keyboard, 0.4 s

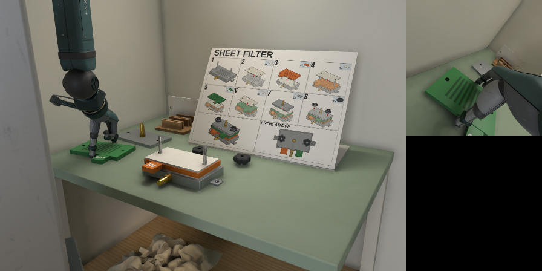R -286 347 955, -14 99 5, 38 0 93, 61, tips 16 -5 125, 15 98 126, 7 43 71. Base. Camera 361, -1 32 95, 100 2 0

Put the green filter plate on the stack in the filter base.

> a6 s8 k2 q14 l9 x15 middle 0 0 -3
